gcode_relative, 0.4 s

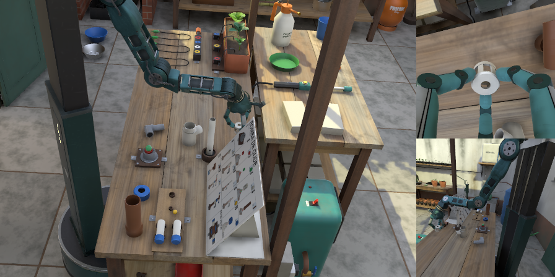R 509 -217 82, 11 -4 -99, -94 -32 -10, 34, tips 0 -25 152, 22 13 152, -23 13 152. Base. Camera -384 -1398 1253, 41 64 -65, 87 -48 7

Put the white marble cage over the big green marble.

G91 G1 X-79.1 Y22.8 Z48.8 A-11.1 B-8.1 C6.5 S18.6
M100 (thumb) 0.0 1.0 0.0
M100 (index) -3.0 -2.0 -2.0
M100 (middle) 2.1 -1.1 -1.0
